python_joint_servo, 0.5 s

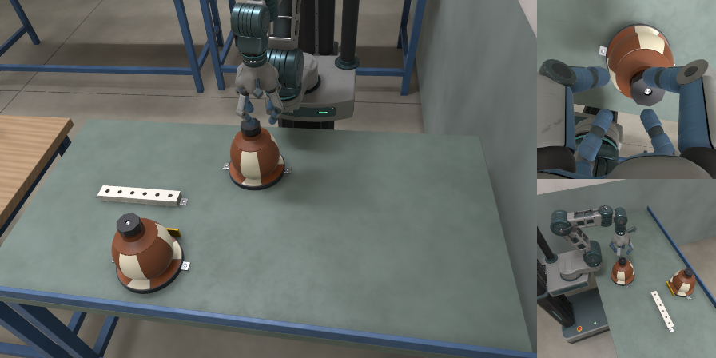R joints 8 -1 -31 130 4 82 110, 405 -56 1080, 0 -1 -100, -53 -85 1, 60, tips 0 -39 157, 39 0 157, 0 39 158, -39 0 157. Torso joints 593. Base. Camera 1253 165 1785, -65 -17 -74, -16 98 -9
arm.servo_j([0.142, -0.014, -0.547, 2.261, 0.075, 1.424, 1.922])
arm.gripper.move(0.060)
arm.move_thumb(0.000, -0.039, 0.157)
arm.move_index(0.039, 0.000, 0.157)
arm.move_middle(0.000, 0.039, 0.158)
arm.move_ring(-0.039, 0.000, 0.157)
torso.move(0.593)
base.move(0.000, 0.000, 0.000)

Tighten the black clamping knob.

arm.servo_j([-0.164, -0.010, -0.427, 2.178, 0.051, 1.393, 2.245])
arm.gripper.move(0.091)
arm.move_thumb(0.000, -0.055, 0.157)
arm.move_index(0.056, 0.000, 0.157)
arm.move_middle(0.000, 0.055, 0.158)
arm.move_ring(-0.056, 0.000, 0.157)
